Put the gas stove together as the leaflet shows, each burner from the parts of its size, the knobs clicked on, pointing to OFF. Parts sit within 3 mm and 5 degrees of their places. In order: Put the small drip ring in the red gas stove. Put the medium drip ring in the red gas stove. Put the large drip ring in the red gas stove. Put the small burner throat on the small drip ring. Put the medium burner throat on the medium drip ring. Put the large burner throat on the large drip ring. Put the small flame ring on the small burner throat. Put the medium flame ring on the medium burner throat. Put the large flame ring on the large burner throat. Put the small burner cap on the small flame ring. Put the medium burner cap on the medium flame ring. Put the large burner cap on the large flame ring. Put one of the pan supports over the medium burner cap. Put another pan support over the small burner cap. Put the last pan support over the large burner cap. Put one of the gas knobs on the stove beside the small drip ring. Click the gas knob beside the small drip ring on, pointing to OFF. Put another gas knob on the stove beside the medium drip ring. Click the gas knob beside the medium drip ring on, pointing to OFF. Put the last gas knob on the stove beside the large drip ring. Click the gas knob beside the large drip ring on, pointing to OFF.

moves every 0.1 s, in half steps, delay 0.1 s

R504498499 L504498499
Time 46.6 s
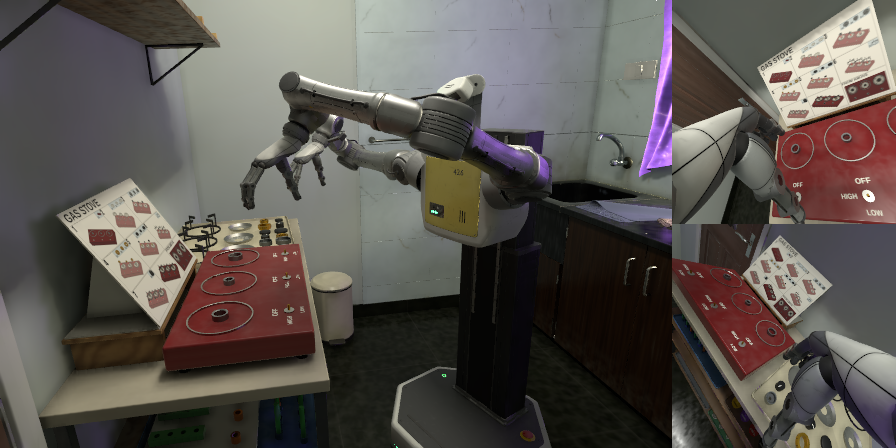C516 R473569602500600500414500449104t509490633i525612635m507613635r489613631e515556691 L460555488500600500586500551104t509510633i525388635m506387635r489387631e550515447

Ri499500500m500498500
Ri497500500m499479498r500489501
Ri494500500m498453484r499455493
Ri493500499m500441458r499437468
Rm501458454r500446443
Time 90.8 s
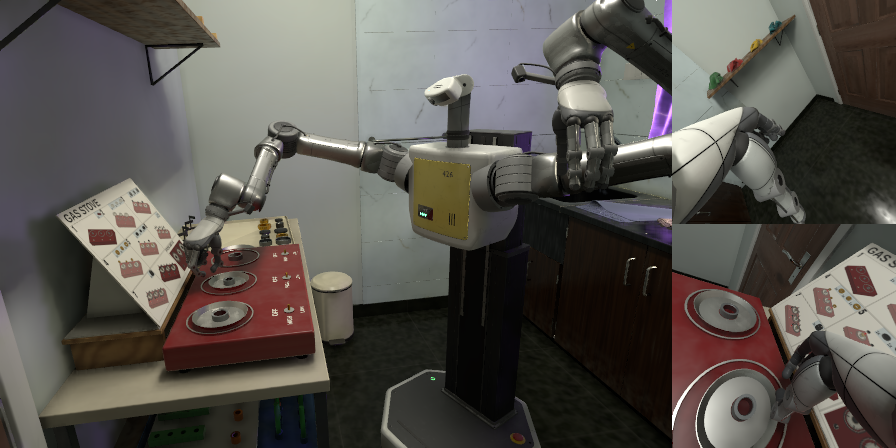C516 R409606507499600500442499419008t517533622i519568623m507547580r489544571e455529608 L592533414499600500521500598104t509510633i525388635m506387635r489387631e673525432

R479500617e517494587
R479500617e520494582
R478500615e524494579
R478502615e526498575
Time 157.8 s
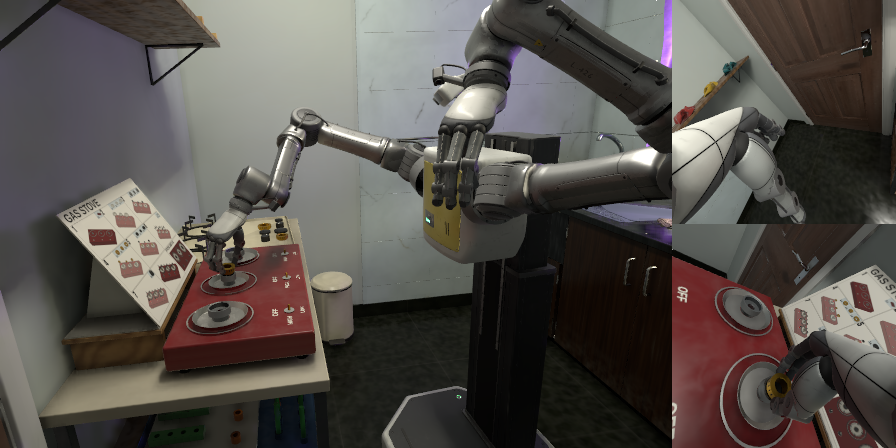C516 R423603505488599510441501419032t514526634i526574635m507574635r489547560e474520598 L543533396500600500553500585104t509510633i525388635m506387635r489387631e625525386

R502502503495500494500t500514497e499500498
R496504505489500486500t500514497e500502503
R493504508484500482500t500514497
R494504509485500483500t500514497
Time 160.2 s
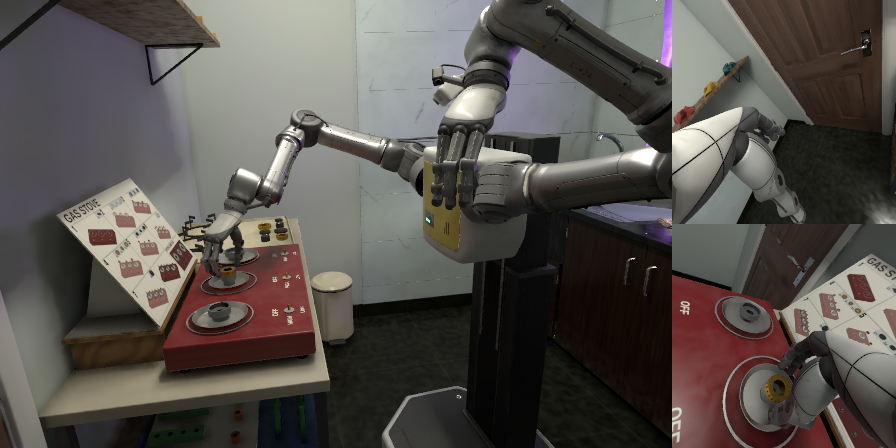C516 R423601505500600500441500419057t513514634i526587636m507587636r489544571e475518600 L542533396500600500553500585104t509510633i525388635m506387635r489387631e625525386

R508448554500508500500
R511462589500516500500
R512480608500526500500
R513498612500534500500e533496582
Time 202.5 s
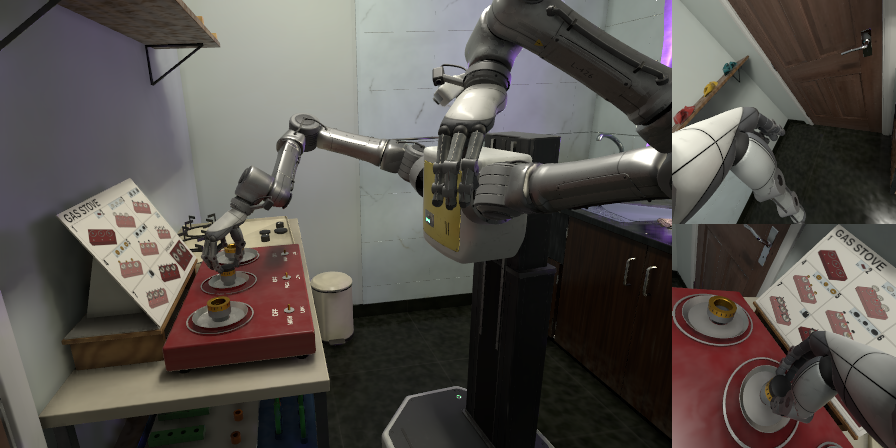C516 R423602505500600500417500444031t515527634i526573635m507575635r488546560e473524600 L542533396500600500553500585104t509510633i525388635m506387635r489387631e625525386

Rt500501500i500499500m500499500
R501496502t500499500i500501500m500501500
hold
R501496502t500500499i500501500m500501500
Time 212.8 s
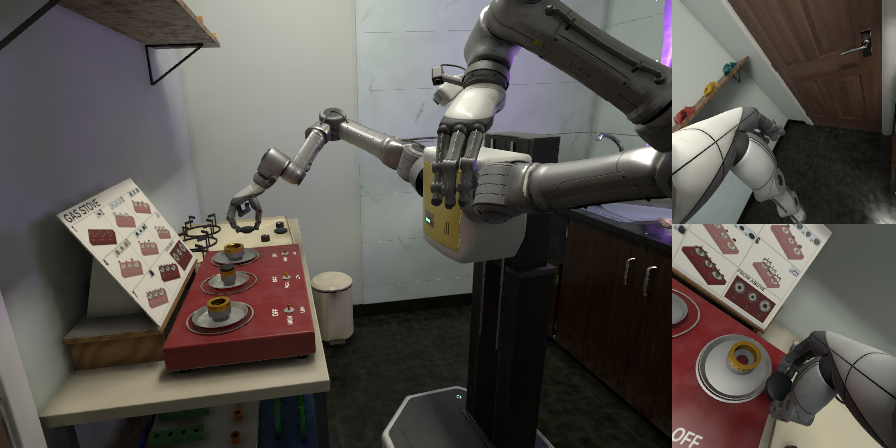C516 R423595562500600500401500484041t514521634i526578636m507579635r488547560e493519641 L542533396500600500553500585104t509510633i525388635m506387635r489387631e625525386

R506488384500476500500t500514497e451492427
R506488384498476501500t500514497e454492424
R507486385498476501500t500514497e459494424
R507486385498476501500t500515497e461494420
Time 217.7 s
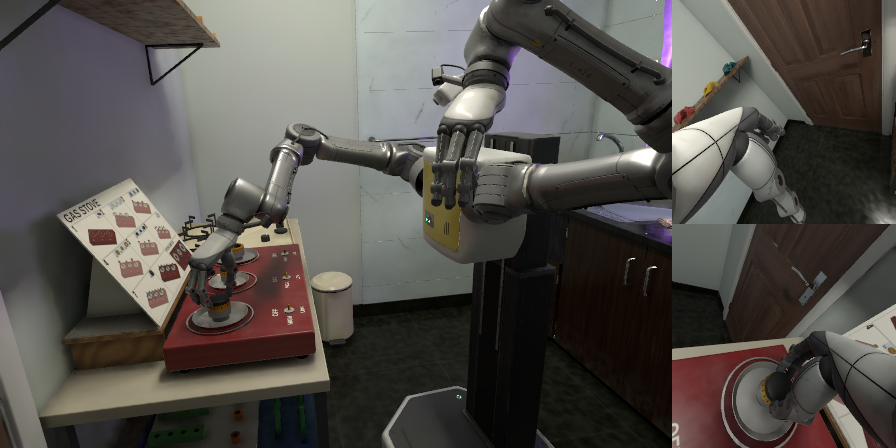C516 R429602458500600500432500427041t514521634i526578635m507579635r488547560e473529560 L542533396500600500553500585104t509510633i525388635m506387635r489387631e625525386

Rt500514497
Rt500508498i499496499m499496499
Rt500501500i500499500m500499500
R502496503t500499500i500501500m500501500
R502494503
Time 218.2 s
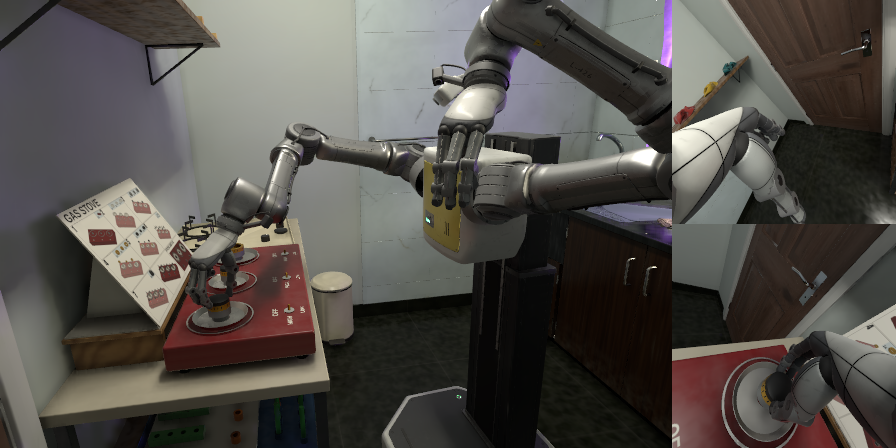C516 R429602458500600500432500427043t514520634i526579636m507579635r488547560e473529560 L542533396500600500553500585104t509510633i525388635m506387635r489387631e625525386

Ri500501500m500501500
Rt500499500i500501500m500501500
Rt499496500i500505500m500504500
Rt499492500i500509500m500508500r500498505
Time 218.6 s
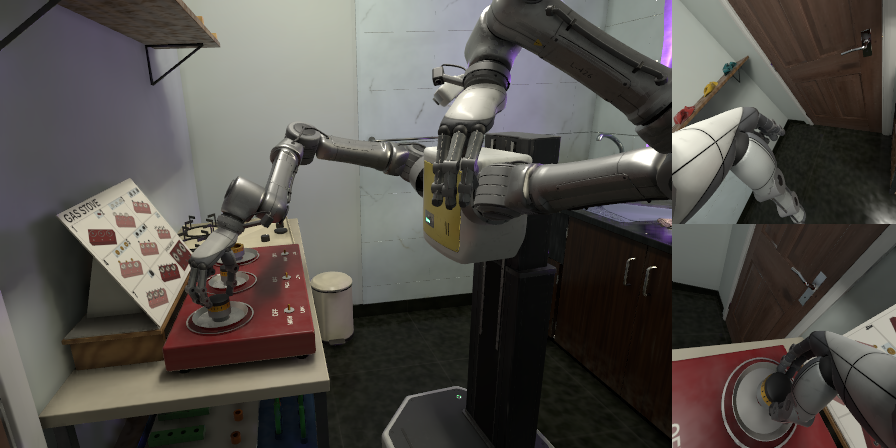C516 R429602458500600500432500427047t513518634i527581636m507582635r488547560e473529560 L542533396500600500553500585104t509510633i525388635m506387635r489387631e625525386

Rt499492500i499510500m500509500r501497507
Rm500507500r501497507
Rr500499506
Rr500500504
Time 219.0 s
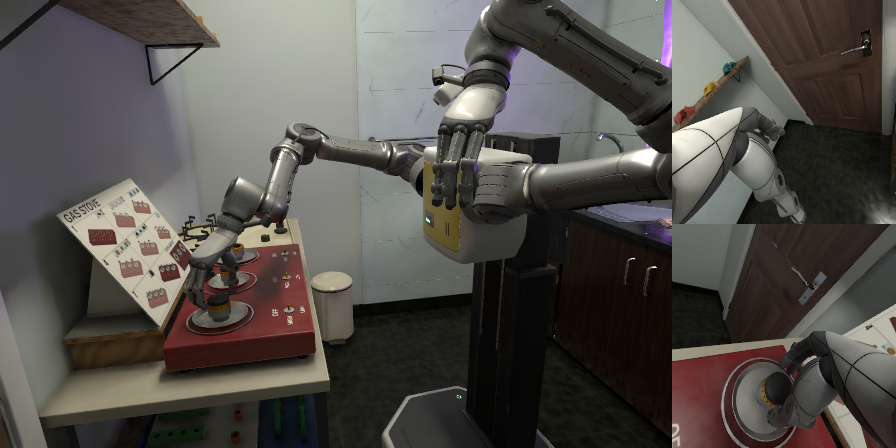C516 R429602458500600500432500427064t512511634i526590636m507591635r489544567e473529560 L542533396500600500553500585104t509510633i525388635m506387635r489387631e625525386

R502486503
R502464503
R503446520r500500501
R504442552500504500500
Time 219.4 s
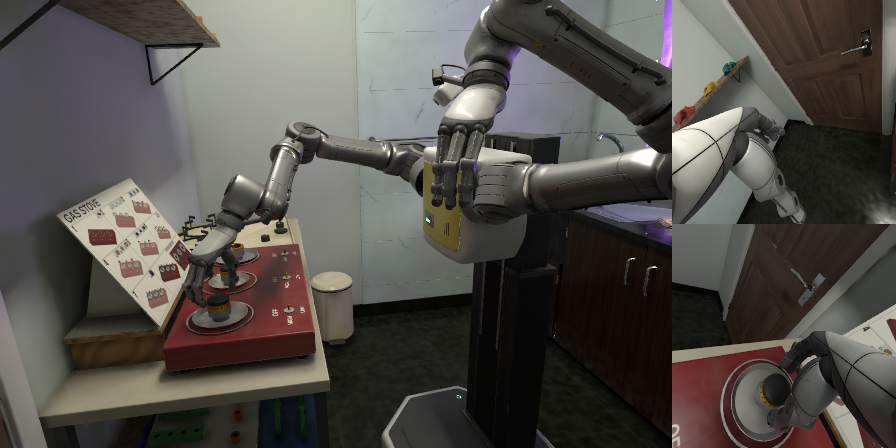C516 R429597458500600500432500427065t512510634i526591636m507591635r489544571e474526562 L542533396500600500553500585104t509510633i525388635m506387635r489387631e625525386

R504454586500508500500e499456573
R505470608500512500500
R505486618500518500500t500501500
R505496621502524499500
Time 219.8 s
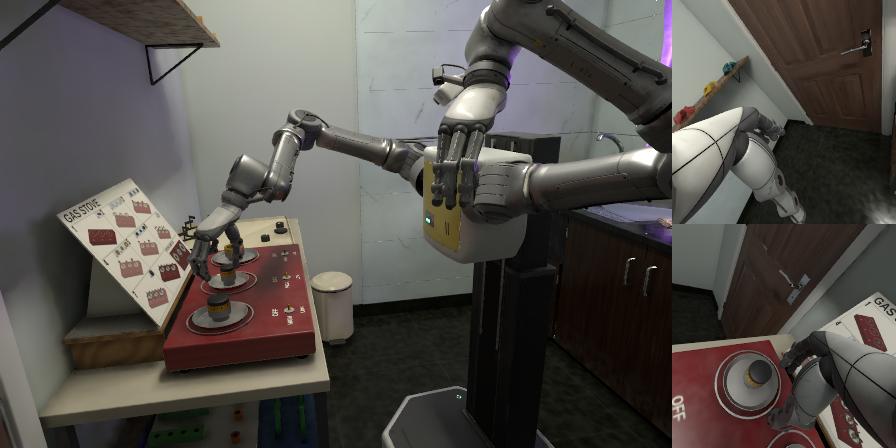C516 R430589475499600500428499431065t512510634i526591636m507591635r489544571e474518580 L542533396500600500553500585104t509510633i525388635m506387635r489387631e625525386

R505502621502526499500e509484593
R506504622502526499500e513486592
R506506622500526497500e516492590
R506508622500528497500e518498586
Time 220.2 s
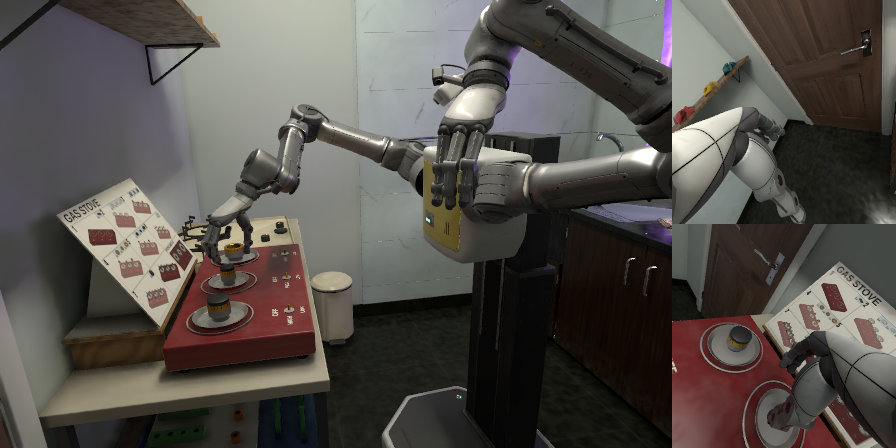C516 R431590502499600499415499447064t512511634i526591636m507591635r489544571e476515600 L543533396500600500553500585104t509510633i525388635m506387635r489387631e625525386

R505510621502528499500e522500583
R505510621502528499500e526500583
R506510622502528499500e530500582
R506508622502528499500
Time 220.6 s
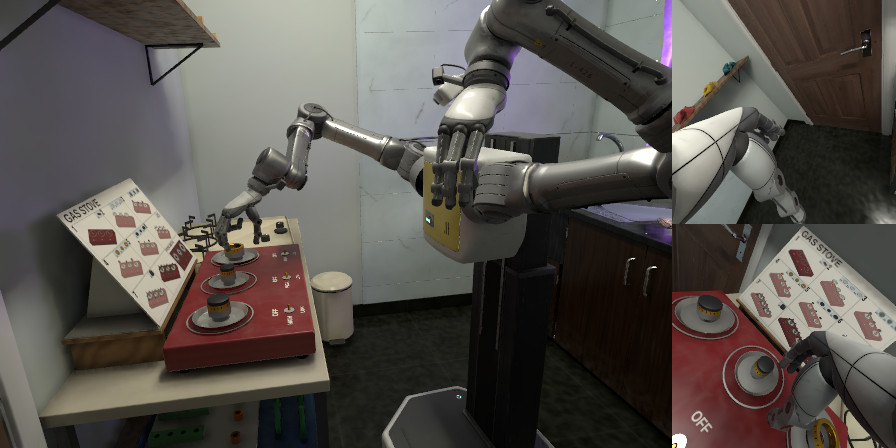C516 R431592526500600499406500465064t512511634i526591636m507591635r489544571e482515618 L542533396500600500553500585104t509510633i525388635m506387635r489387631e625525386

R505508621502526499500
R505510621502528499500
R505510621502528499500e545508574
R505510621502528499500e548506572
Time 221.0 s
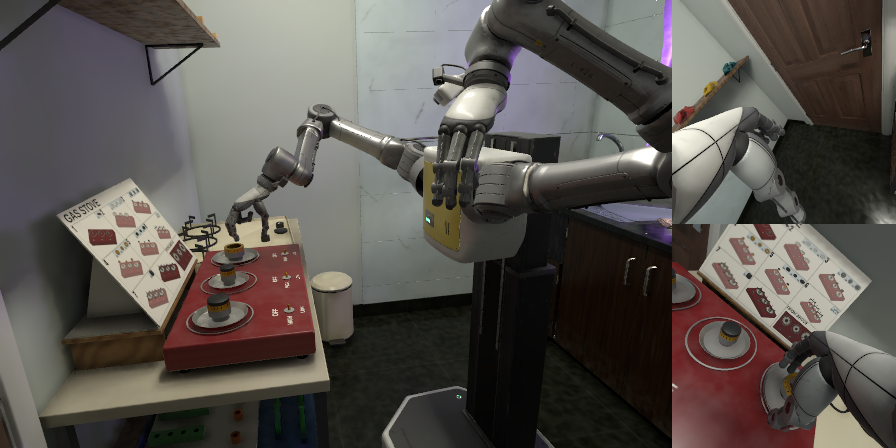C516 R432593547500600500402500481064t512511634i526591636m507591635r489544571e490517635 L542533396500600500553500585104t509510633i525388635m506387635r489387631e625525386

R505510621502526499500e551508569
R506508620500526500500e553510565
R505508618500528500500e555512561
R505508618502528499500e554512557
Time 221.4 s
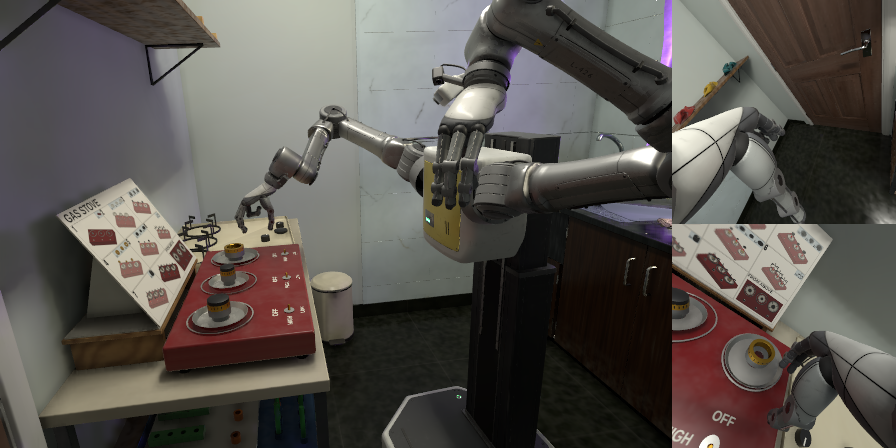C516 R433595572500600499400500500064t512511634i526591636m507591635r489544571e502519650 L542533396500600500553500585104t509510633i525388635m506387635r489387631e625525386

R503508619502526499500e555512551
R505508618501526502500
R505508618501528502500
R505508618502528499500
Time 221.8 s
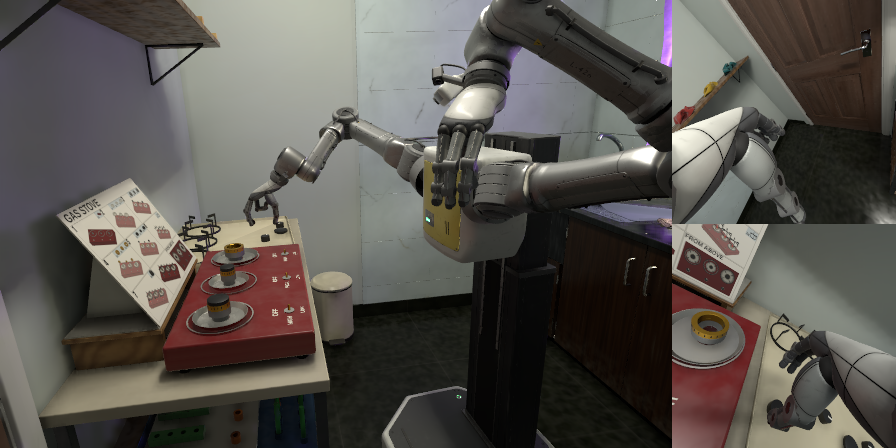C516 R433597596500600499402500519064t512511634i526591636m507591635r489544571e514522661 L542533396500600500553500585104t509510633i525388635m506387635r489387631e625525386

R505508618502528499500
R507508617502526499500
R505508618501526502500
R505508618501528502500
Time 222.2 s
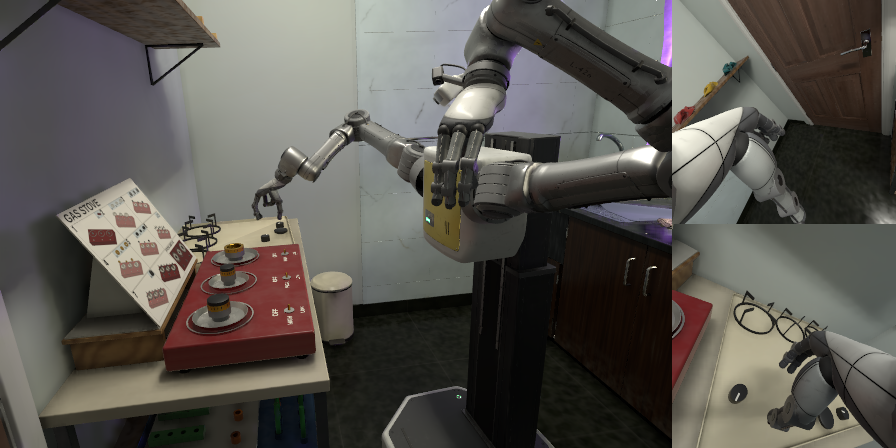C516 R434599620500600500407501537064t512511634i526591636m507591635r489544571e526525668 L542533396500600500553500585104t509510633i525388635m506387635r489387631e625525386

R505512618500528500500
R505514615500526500500
R504520614503526500500
R506526612503526500500
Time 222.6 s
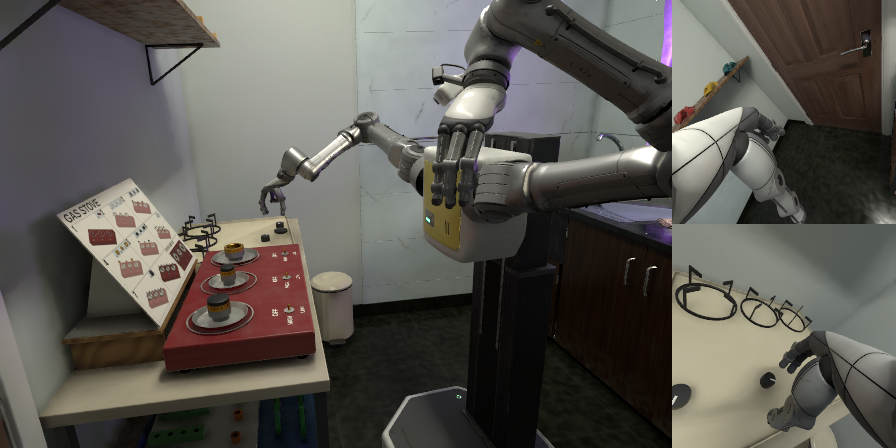C516 R435602644500600499416501554064t512511634i526591636m507591635r489544571e534527672 L542533396500600500553500585104t509510633i525388635m506387635r489387631e625525386

R505534605500522500500
R506540595500518500500
R505546578501512502500
R504550556
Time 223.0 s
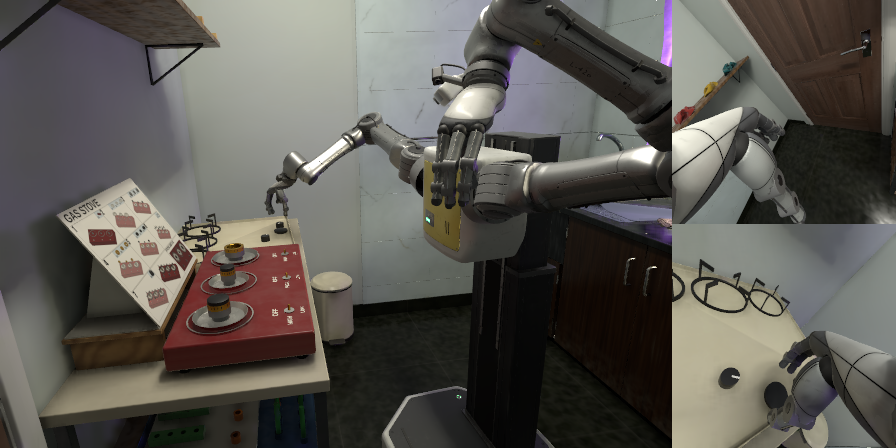C516 R435610665501600499425501566064t512511634i526591636m507591635r489544571e536528673 L542533396500600500553500585104t509510633i525388635m506387635r489387631e625525386

R503548535501504502500
R502540516
R502528506
R503514500e488496494
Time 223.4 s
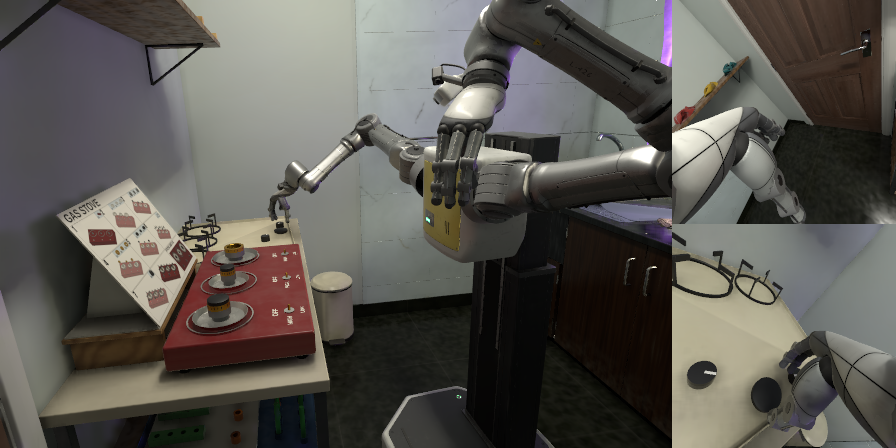C516 R436620672500600500427500568064t512511634i526591636m507591635r489544571e533530672 L542533396500600500553500585104t509510633i525388635m506387635r489387631e625525386

R503504500e492496496
hold
R503500500
R502498499
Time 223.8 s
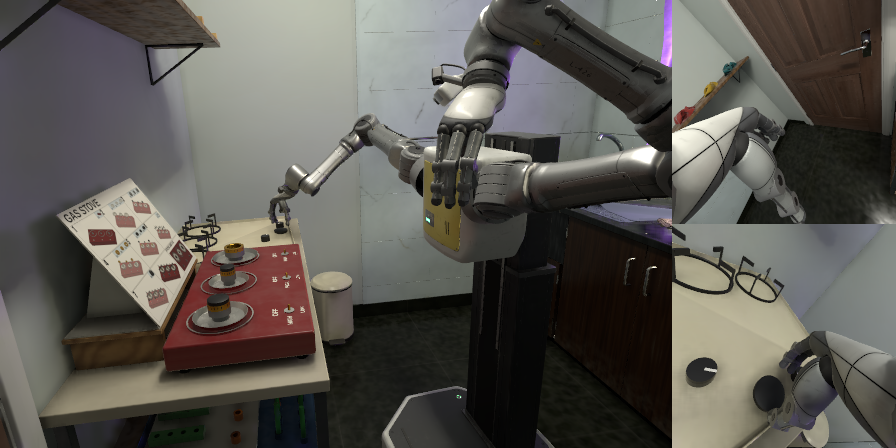C516 R436621672500600500427500568064t512511634i526591636m507591635r489544571e533529672 L542533396500600500553500585104t509510633i525388635m506387635r489387631e625525386

hold
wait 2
R502498496
hold
R503498498
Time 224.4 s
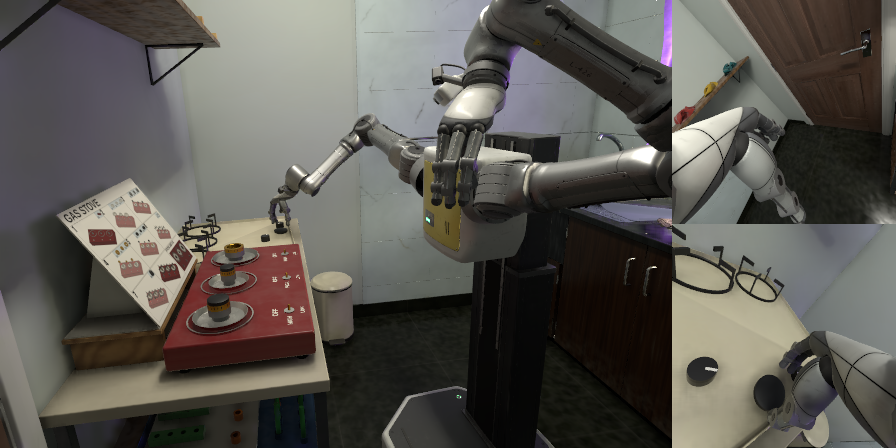C516 R436621671500600500427500568064t512511634i526591636m507591635r489544571e533529672 L542533396500600500553500585104t509510633i525388635m506387635r489387631e625525386

hold
hold
R500508500
R497520500
R497528500
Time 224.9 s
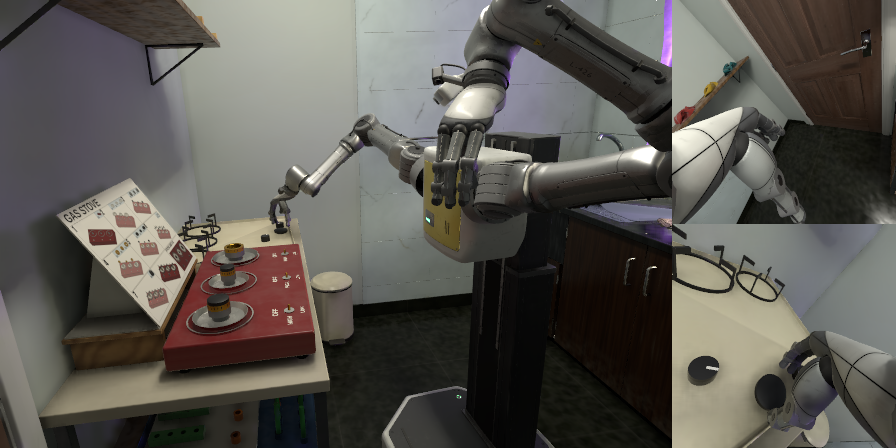C516 R435624671500600500427500568064t512511634i526591636m507591635r489544571e532530672 L542533396500600500553500585104t509510633i525388635m506387635r489387631e625525386

R500528500
R502524499
R503518500
R502510499
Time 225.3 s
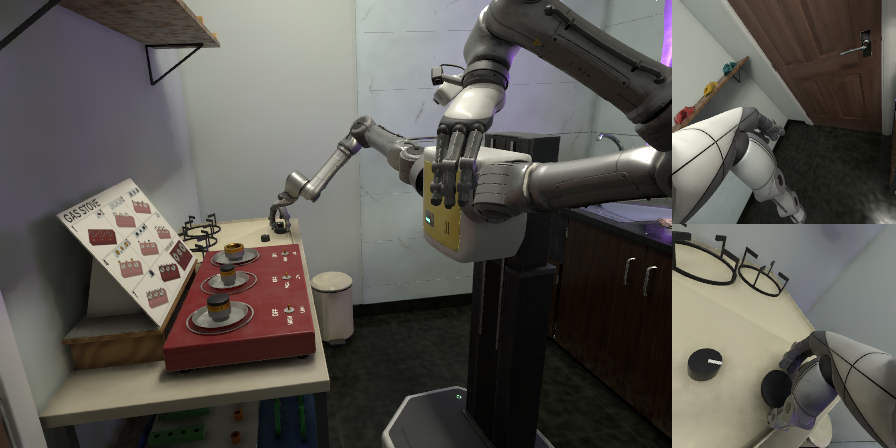C516 R435628671500600500427500568064t512511634i526591636m507591635r489544571e529531671 L542533396500600500553500585104t509510633i525388635m506387635r489387631e625525386

hold
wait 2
Rt501503500i500497500m500496500
Rt501505500i500495500m500495500
Rm500495500
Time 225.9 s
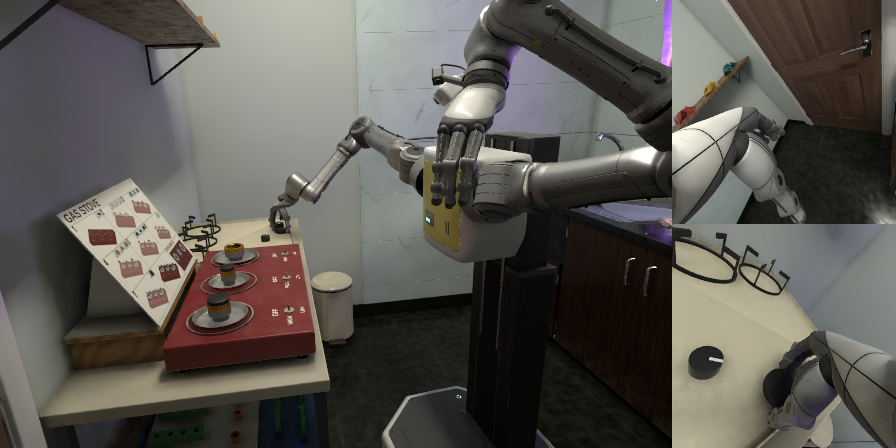C516 R435629671500600500427500568059t512513634i526588636m507588636r489544571e529531671 L542533396500600500553500585104t509510633i525388635m506387635r489387631e625525386

Rt501504500i500495500m500495500
Rt501504500i500495500m500495500
Rt500499500i500495500m500499500
Rt500503500i500499500m500498500
Rt501510499i500497499m500496499r500500498
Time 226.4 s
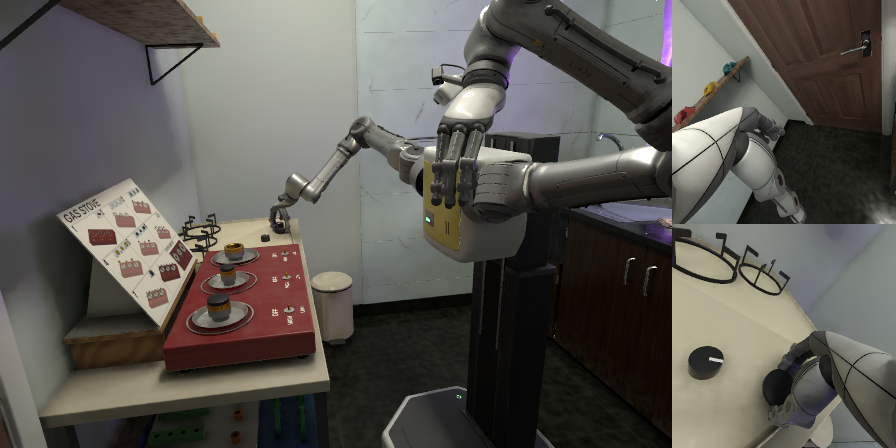C516 R435629671500600500427500568054t513514634i526584636m507585636r489544571e529531671 L542533396500600500553500585104t509510633i525388635m506387635r489387631e625525386

Rt501516498i499495499m500494498r500500497
Rt501516498i499494499m500494498r500500497
R502486499t501516498i499492499m500492498r500500497
R501466494t501515498r500500497
R497450472500496500500t501515498r500500497
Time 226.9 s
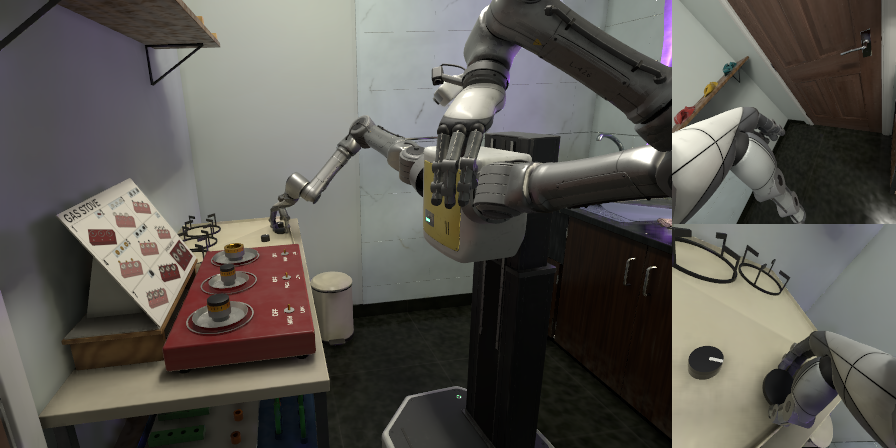C516 R435628671500600500427500568051t513516634i526584635m507585635r489544567e530530671 L542533396500600500553500585104t509510633i525388635m506387635r489387631e625525386

R492446439500492500500t501515498r500500497
R488450409502484499500t501515498r500501497
R483456393502476499500t501515498r500501497
R484460390500472500500t501515498r500501497
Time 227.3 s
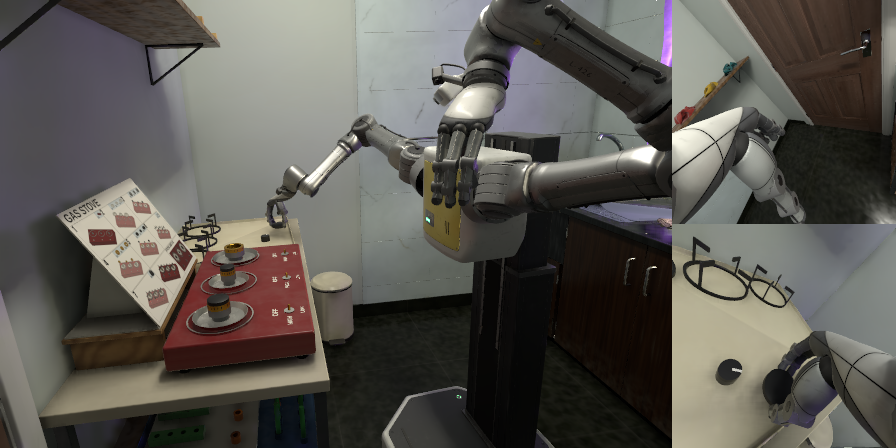C516 R432617655500600501420500560051t513516634i526584635m507584635r489545563e529529670 L542533396500600500553500585104t509510633i525388635m506387635r489387631e625525386

R484460390500470500500t501515498
R483460389498468501500t501515498r500501498
R483464389497468500500t501515498
R484464387499468498500t501515498r500501499
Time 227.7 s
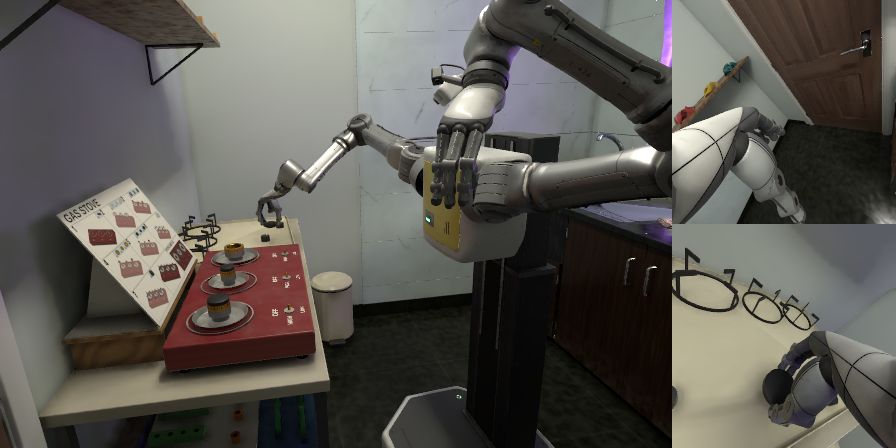C516 R429611635500600500410500544051t513516634i526584635m507584635r489546561e523528668 L542533396500600500553500585104t509510633i525388635m506387635r489387631e625525386

R483462389500468500500t501515498
R484464387500468500500t501515498e455482469
R483466389498468501500t501515498
R483464389498468501500t501515498
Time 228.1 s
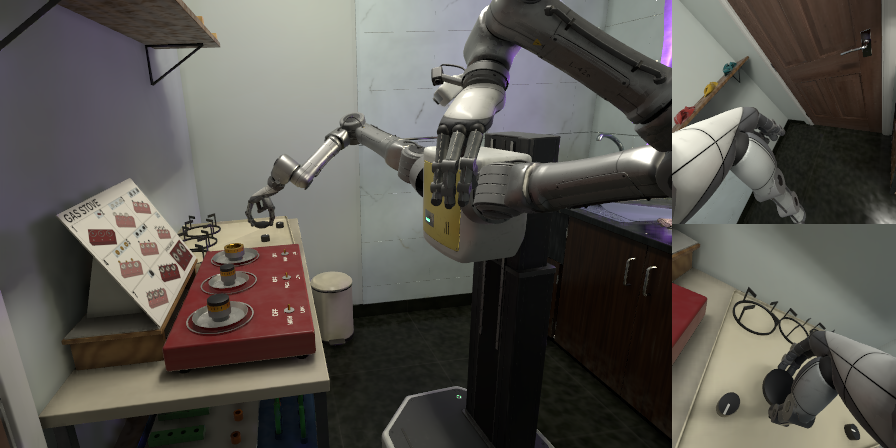C516 R425603609500600501402500519051t513516634i526584635m507584635r489546560e514525661 L542533396500600500553500585104t509510633i525388635m506387635r489387631e625525386

R484464390500470500500t501515498
R485464389500470500500t501515498
R484466387498468501500t501515498e448482449
R483470389497468500500t501515498e447480445
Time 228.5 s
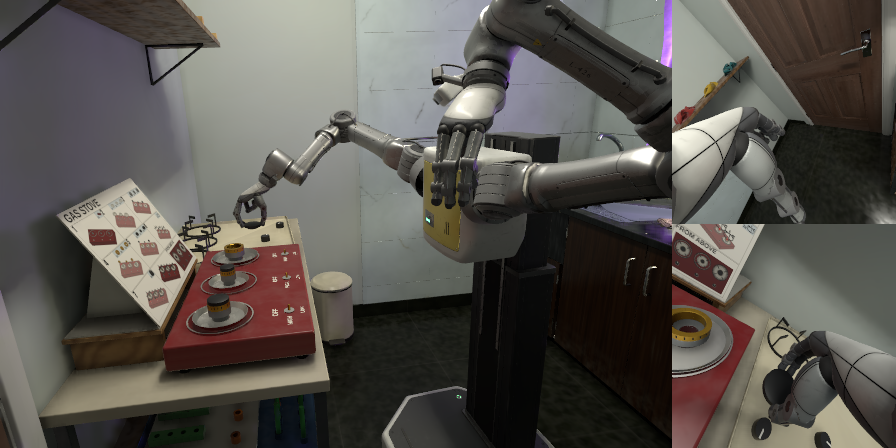C516 R421597586500600501400500497051t513516634i526584635m507584635r489546560e504522653 L542533396500600500553500585104t509510633i525388635m506387635r489387631e625525386

R483472389499468498500t501515498e446482440
R484478390500470500500t501515498e447488438
R486484396498474501500t501515498e449494438
R488496409498480501500t501515498e456500443
